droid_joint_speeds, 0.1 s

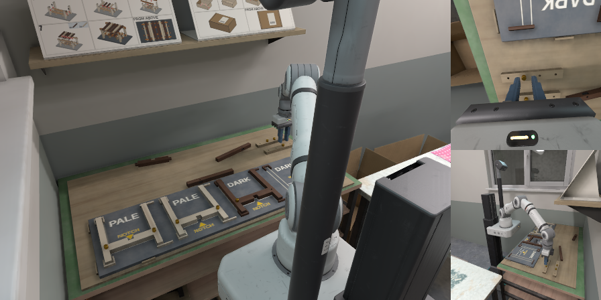R joints 36 58 63 0 59 -32, 625 -405 63, 0 1 -100, 6 100 1, 23. Torso joints 498. Base. Camera -311 446 751, 74 -43 -51, -51 -86 -1

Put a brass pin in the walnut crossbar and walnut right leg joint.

[0.00, 0.04, -0.04, 0.00, 0.00, 0.00, 0.79, 0.000, 0.000, 0.000, 0.00]
